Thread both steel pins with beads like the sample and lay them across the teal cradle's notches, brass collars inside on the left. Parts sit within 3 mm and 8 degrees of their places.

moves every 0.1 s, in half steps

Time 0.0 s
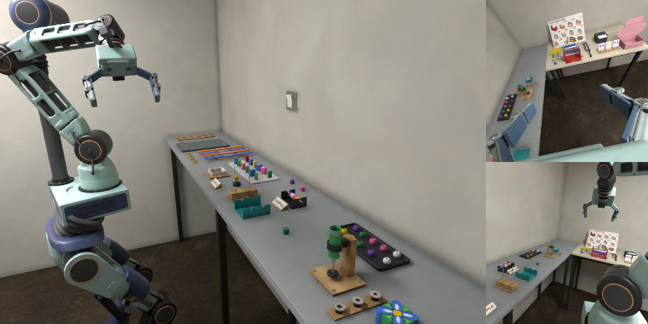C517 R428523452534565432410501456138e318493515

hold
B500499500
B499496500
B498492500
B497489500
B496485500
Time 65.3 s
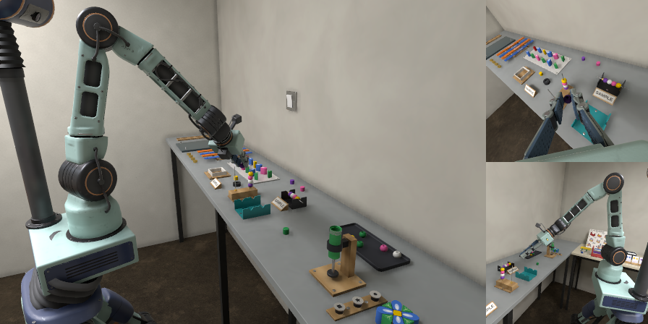C517 R494588526527566570593499464019e413481457

R440514535504476500500
R461510522502486500500
R479506511502492500500
hold
R500500500
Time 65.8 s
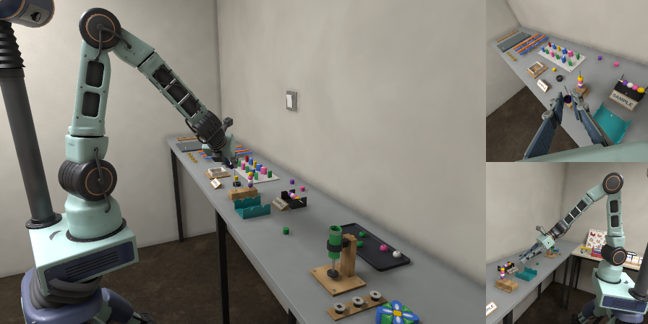C517 R486590530520565574597500474019e414481459

hold
hold
hold
R505502522
R508502542
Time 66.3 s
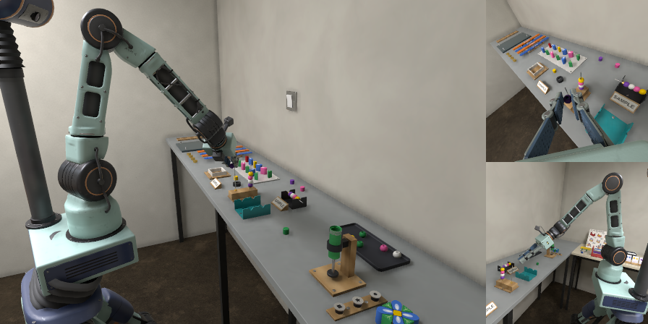C517 R487590533520565574597500474019e415481460

R507504552
R508502546
R506504532
R503508518e503506522
R502508508
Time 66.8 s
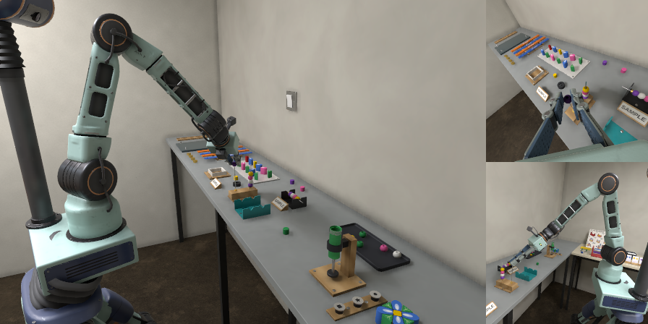C517 R488591542520565573596500474019e417483467

R500510504
R502518502
R502530502
R502552502
R502570502
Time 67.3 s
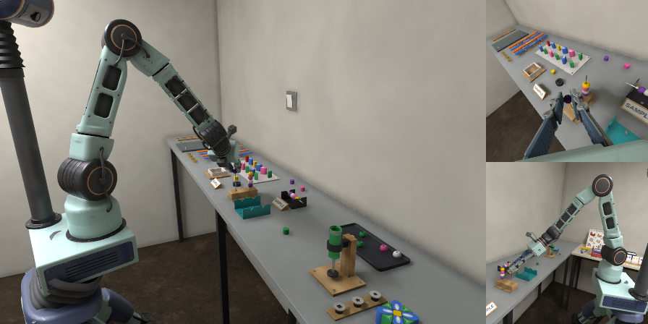C517 R489601543520565573596500474019e421486473

R502574502
R500570500
R500552500
R500534500
R500516500
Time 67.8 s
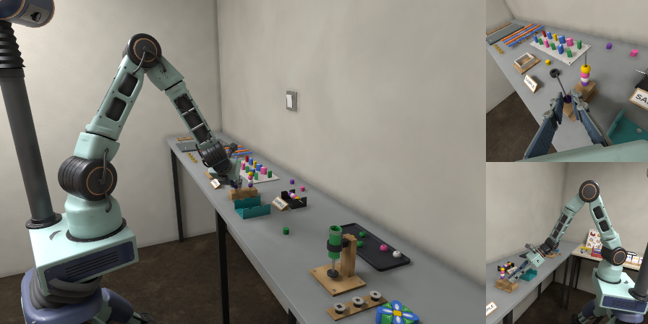C517 R489615543520565573596500474019e430494484

hold
hold
hold
hold
R500500500500500500510
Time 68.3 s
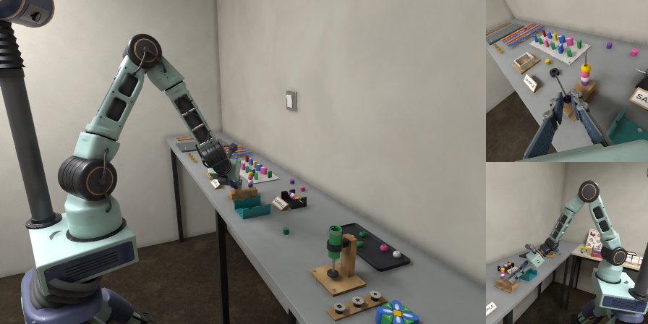C517 R489615543520565573596500474019e430494485

R500500500500500500508
hold
hold
R499492490
R495474474
